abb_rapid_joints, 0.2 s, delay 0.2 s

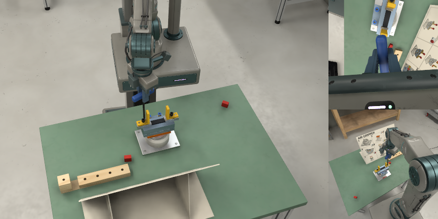R joints -5 4 -16 116 2 61 53, 436 -65 269, -1 1 -100, 90 43 0, 17. Torso joints 505. Base. Camera 1357 -195 1292, -63 14 -76, 19 98 3
MoveAbsJ [-5.1,3.5,-15.8,116.1,1.7,61.0,52.7], vmax, fine, tool0;
g_MoveTo 17.4;
Set_torso [505.0];
Set_base [0.0,0.0,0.0];

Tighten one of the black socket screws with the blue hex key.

MoveAbsJ [-4.7,3.5,-15.3,116.0,1.5,61.0,42.0], vmax, fine, tool0;
g_MoveTo 0.0;
